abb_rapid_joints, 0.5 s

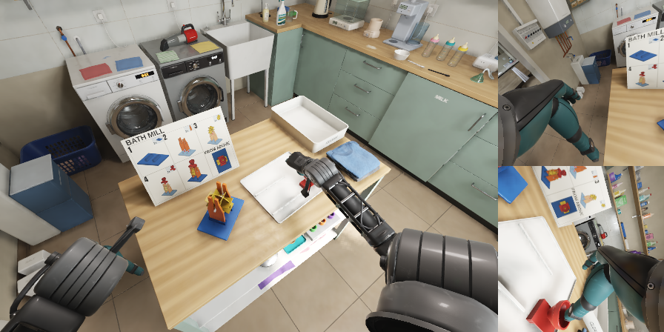R joints -28 22 40 113 12 -52 -14, 333 -662 141, -3 -55 -84, 97 -23 11, 61, tips 15 -5 124, 15 98 125, 6 43 74, -10 40 66. L joints 80 19 -82 104 45 -92 96, 527 -45 327, 1 -15 -99, -98 -20 2, 96, tips 15 12 123, 21 -106 124, 4 -106 125, -13 -107 122. Torso joints 580. Base. Camera 201 -66 821, 34 -56 -76, -85 -53 0
T_ROB_R: MoveAbsJ [-28.2,21.6,39.7,113.3,11.8,-51.8,-14.4], vmax, fine, tool0;
T_ROB_R: g_MoveTo 60.7;
T_ROB_R: Set_thumb [15.0,-5.0,124.4];
T_ROB_R: Set_index [15.2,98.3,125.2];
T_ROB_R: Set_middle [6.4,43.2,74.3];
T_ROB_R: Set_ring [-9.8,40.4,65.8];
T_ROB_L: MoveAbsJ [79.9,18.5,-82.0,103.9,45.0,-92.0,95.9], vmax, fine, tool0;
T_ROB_L: g_MoveTo 96.0;
T_ROB_L: Set_thumb [15.0,12.0,123.1];
T_ROB_L: Set_index [21.1,-105.6,124.2];
T_ROB_L: Set_middle [4.0,-106.2,125.3];
T_ROB_L: Set_ring [-12.6,-106.9,121.5];
Set_torso [580.1];
Set_base [0.0,0.0,0.0];

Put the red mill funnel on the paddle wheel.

T_ROB_R: MoveAbsJ [-22.8,21.8,37.3,103.7,-3.3,-52.8,-11.9], vmax, fine, tool0;
T_ROB_R: g_MoveTo 60.6;
T_ROB_R: Set_thumb [15.2,-4.8,124.0];
T_ROB_R: Set_index [15.2,98.4,125.1];
T_ROB_R: Set_middle [6.5,43.2,74.4];
T_ROB_R: Set_ring [-9.8,40.5,65.5];
